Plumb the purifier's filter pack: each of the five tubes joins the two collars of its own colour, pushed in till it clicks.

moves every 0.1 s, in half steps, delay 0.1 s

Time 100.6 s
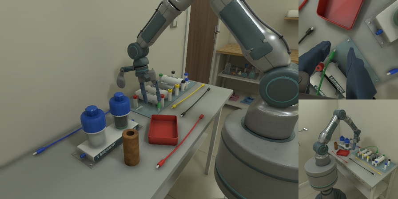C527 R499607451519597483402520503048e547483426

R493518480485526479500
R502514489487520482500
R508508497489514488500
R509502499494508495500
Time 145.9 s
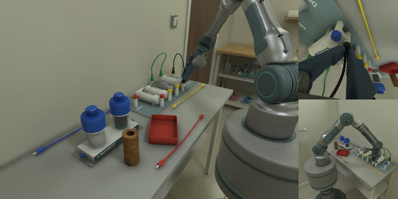C527 R556601522452587489509492401011e598482459

hold
hold
R500492497501500502513
hold
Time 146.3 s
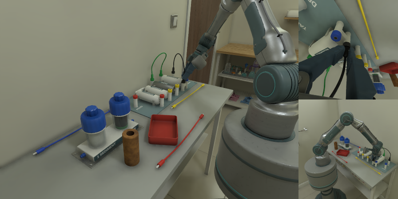C527 R556601522453587489509492401012e599481459

hold
hold
R504496499
R512494499
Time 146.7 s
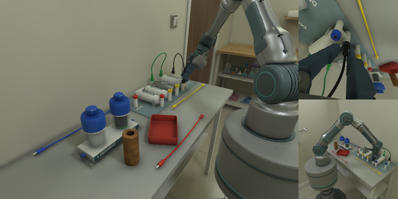C527 R557600522452587489509493401024e599481459

R521486495502502499500
R532476487505502497500
R528464467510504493540
R516452444516506491540
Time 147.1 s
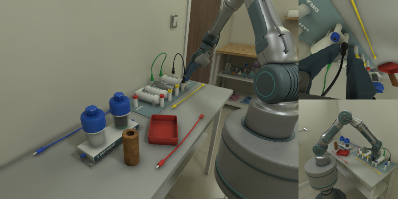C527 R562596520454588493507496400024e601476454

R495446420517504490540
R480444406517502490540
R468446400516500491525
R462448399514498492500
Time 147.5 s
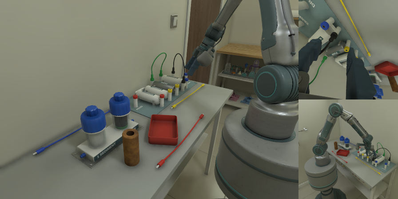C527 R559586502459591506504508400090e600462431

R458452400513498493500
R453454401511496492500
R447456402510496493500
R443458403508494494500
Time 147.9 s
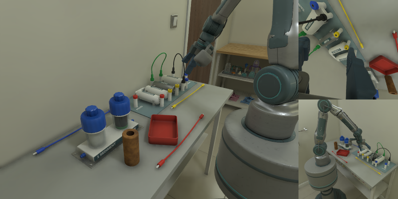C527 R550577482464592514507517402090e601454409

R435460406508492494500
R430464410507492495500
R424468414505490497500
R417472419503490498500
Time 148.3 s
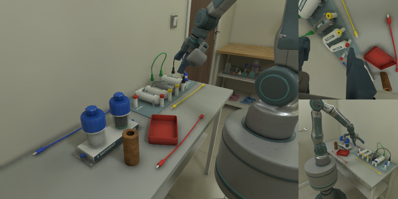C527 R536570464467593518512523403090e605452395

R409476425500488497500
R404480428500486497500
R399486432499486498500
R397490436497486500500
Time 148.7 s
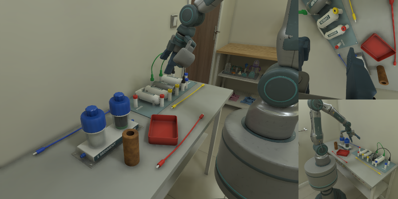C527 R517566449468593517521524405090e602452394

R395492440496484501500
R392494442496484501500
R392498442493484500500
R392500442493484500500
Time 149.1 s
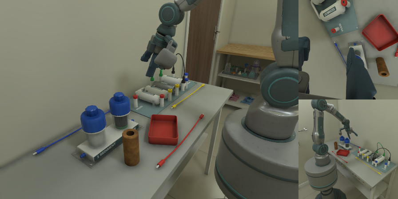C527 R496565437467594511531522407090e590454397

R393500444494484502500
R394502441494484502500
R395504440491484501500
R397506439491484501500
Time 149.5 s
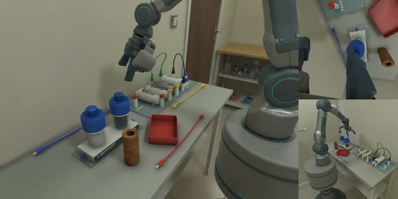C527 R474565425466594504541518410090e575459399

R399508437491486501500
R399510435490486503500
R401514431490484503500
R404518428490484503500
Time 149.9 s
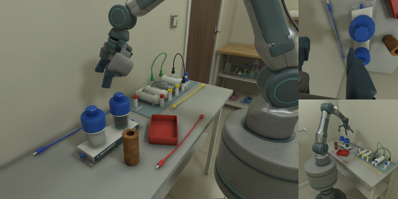C527 R454568412466594495550513414090e559466398

R408526426488484504500
R412532425485484503500
R417538422484484502500
R423544420482486503500
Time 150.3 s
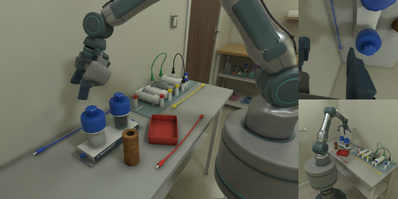C527 R436574396467593483559506419090e544477396

R428550416481486504500
R433556417480486502500
R439564418478486504500
R443572420476488505500
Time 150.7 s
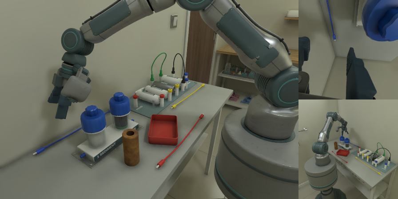C527 R422585379469590468566496425090e530491394

R450574427476492507500
R455574437475496510500
R465566454477500512500
R476550473483502510500
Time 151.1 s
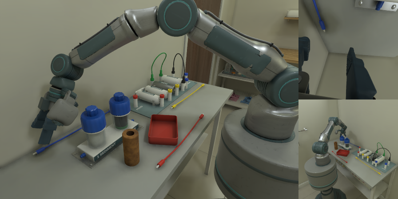C527 R413599366466582453569488429090e520506392

R486530488489504508500
hold
hold
hold
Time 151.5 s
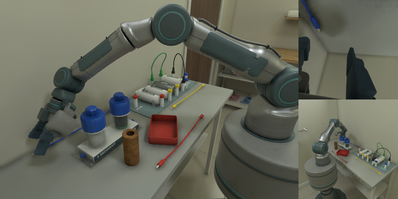C527 R411603364463578450569487428090e519509392

R501498502
R501500502
R499506506
R497516510
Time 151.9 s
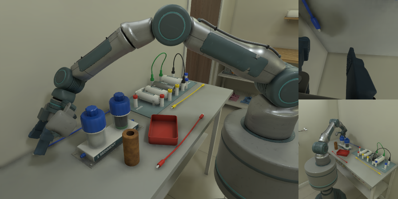C527 R410604365463578450569487428090e518509393

R492530516501500502500
R490538520
R490534517
R495524513
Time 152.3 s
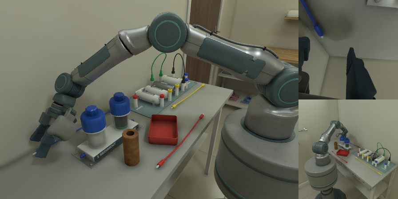C527 R408611368463578450569487428090e516516394

R499510506
hold
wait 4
R506496501
hold
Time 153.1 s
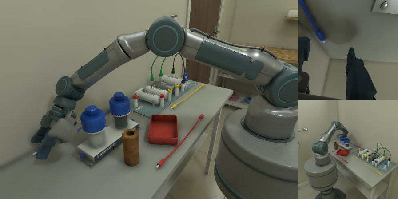C527 R407613369462578450569487428090e515517395

R504496502
hold
hold
R503504498
R502512499498502501500
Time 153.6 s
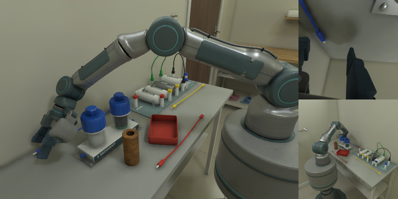C527 R408613369462578450569487428090e515517395

R502520499
R502522499
R502518499
R502512499500500500488
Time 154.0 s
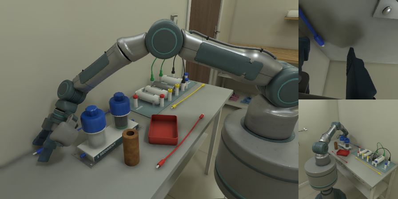C527 R407618369462578450568487428090e514520395

R503504500
R503500500500500500473
R503496500499500498500
R505502497498500497485
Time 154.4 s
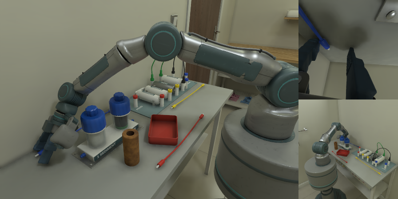C527 R407619370461578450568488428063e514521395

R503502498
R505502497496500498482
R505502497494500495500
R502500499494500495489
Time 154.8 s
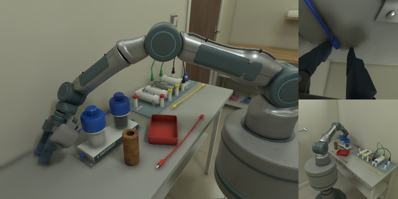C527 R407619370462578450568486428032e514522396

R502500499494500495500
R503496500493500493494
R503498500489500491500
R501498502487500489492
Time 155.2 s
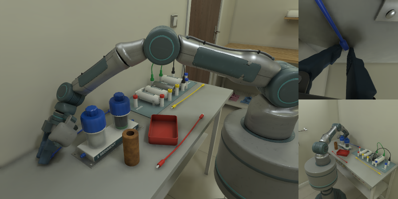C527 R407619369466577446567479429016e512526397

R503498500489500491484
R502498499493500493500
hold
hold
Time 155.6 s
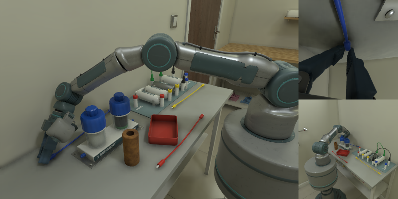C527 R407619370471575440565470430011e511531399

hold
hold
R503496498500500500510
R505492497500500500516
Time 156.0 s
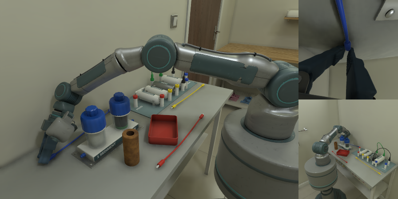C527 R407619370471575441565470430010e511531399

R506486498501500502500
R506488501504498502500
R512484503513496505500
R520476503521496509500
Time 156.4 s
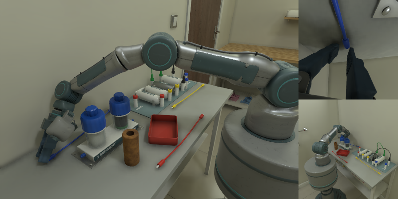C527 R407618370471576442566472430026e512527398

R522476504523496511500
R518486504519496506500
R508494504511498502500
hold
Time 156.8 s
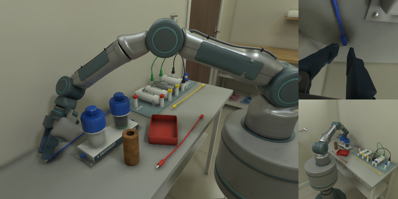C527 R411615371468582452569486429026e515517395

hold
R504496499
hold
hold
R503502500501500502500
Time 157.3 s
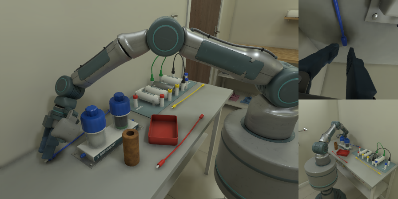C527 R411615371468582453569486429026e515517395

R504508502
R506516501
R504520499
R503518500
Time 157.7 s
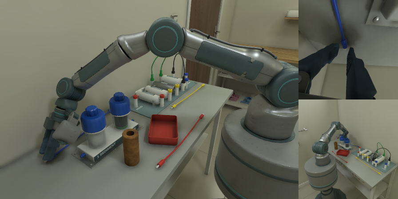C527 R411618371467582453569487429026e515518395

R503510500499500498496
R501502502493500493500
R501500502486500488489
R500500503482500486500
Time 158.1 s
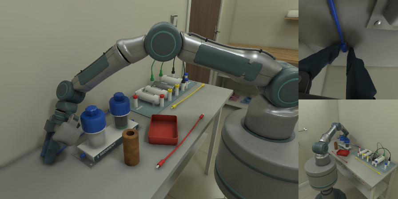C527 R411620371471581449568480430016e513523397

R501500502484500484492
R503502500489500488492
R502502499493500493494
R502500499496502498494
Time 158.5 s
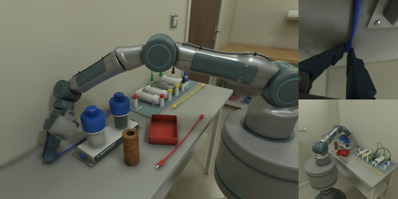C527 R410620372478579442566469432011e511531399

R503502498497500500494
hold
R505502497500500500500
hold
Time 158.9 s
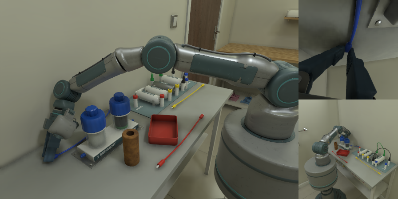C527 R410620372478578442566468432010e511532399

hold
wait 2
R507486503503500500500
R511468509507498500500
R517436520516496501500
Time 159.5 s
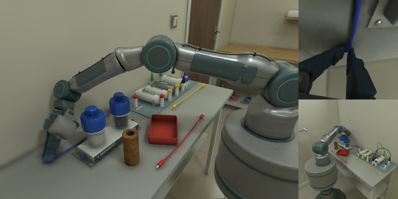C527 R410619372478579443566469432010e512528399

R527414530523496501500
R534398537527494503500
R537396542528492502500
R541398547528492502500
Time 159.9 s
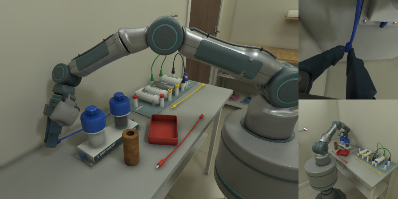C527 R416602378478586454569481430010e519509398

R545400549527492500500
R552402552527492500500
R554406555527492500500
R558410557526490499500
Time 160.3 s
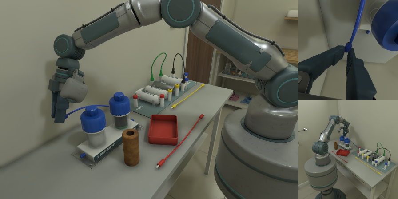C527 R424583389478593470573495432010e530492397

R560414560523490498500
R565418564523490498500
R571422565522492496500
R575426564522492496500
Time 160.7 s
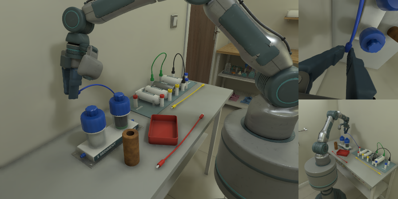C527 R436566401480597484577506436010e542479398

R577432566522492496500
R581438568519492496500
R583442568518492494500
R587448570517492493500
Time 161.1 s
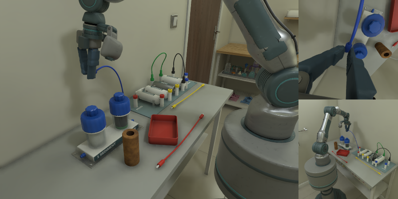C527 R451553415482598496580513442010e556468399

R589454569517494493500
R592460570515496494500
R593464568514496495500
R598470568513496493500
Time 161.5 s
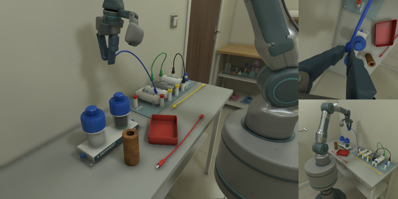C527 R469545429485599506583516447010e570461400

R599474567510498493500
R601482565510500493500
R601486565510502493500
R603492564508502494500
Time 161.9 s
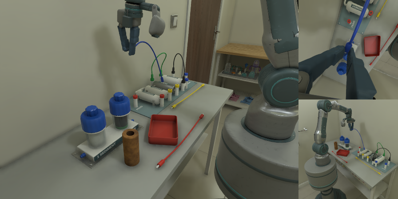C527 R488541442488599512584517449010e583456399

R603494564505502494500
R604500563505504494500
R604504563505506494500
R605508560505506494500
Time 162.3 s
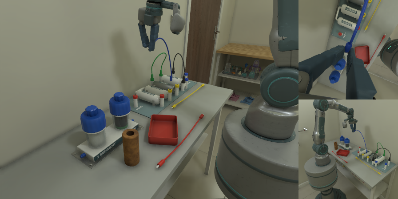C527 R509540455492598516584516448010e594454398

R605512560503506493500
R604516559503506493500
R604518559501508494500
R602520557501510494500
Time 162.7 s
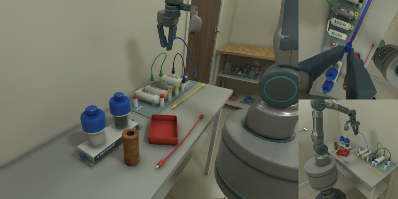C527 R529543467496598518582514445010e601453397

R601524558499510496500
R600532557498510497500
R599540552495510496500
R592552542492512499500
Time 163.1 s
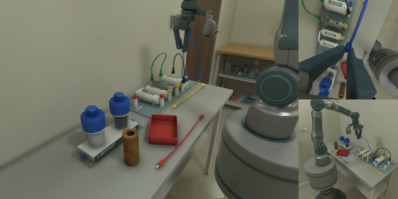C527 R549549479498599516579511439010e603453398

R583566529486512498500
R564582511480512500500
R543594489476510500500
R523600466471506501500
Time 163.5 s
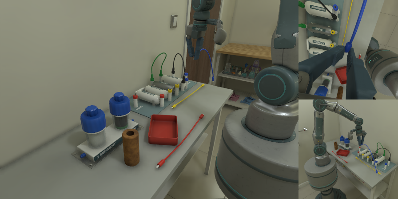C527 R564564484499600505574503432010e600454408

R506600449468504503500
R490598438466502504500
R481594432467502506500
R475590427469502508500
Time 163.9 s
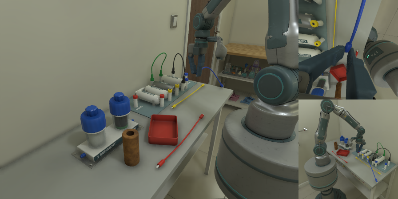C527 R564585474497598482572489431010e594459423

R471586425467502509500
R468584424467502509500
R465582424467500509500
R465574427468500511500
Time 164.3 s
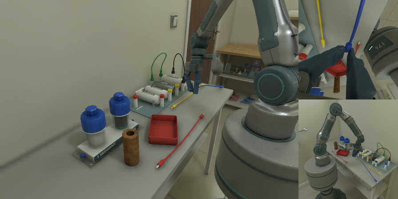C527 R558603459492591460572477434010e586468438

R468566434471502511500
R473554445476502507500
R479542456482502506500
R485526469488500504500
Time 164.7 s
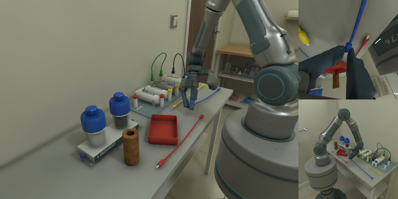C527 R552616447488581443573469440010e578479449

R490516480492500503500
R496506491497500502500
hold
hold
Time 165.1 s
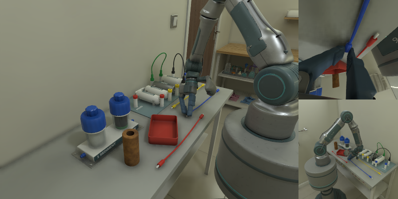C527 R550619443486578439574468441010e576481451

hold
R502498499500500500517
hold
hold
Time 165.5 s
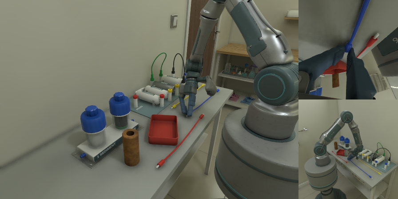C527 R550619443486578439574468441015e576481451

hold
R496504501
R499494498
R500482497
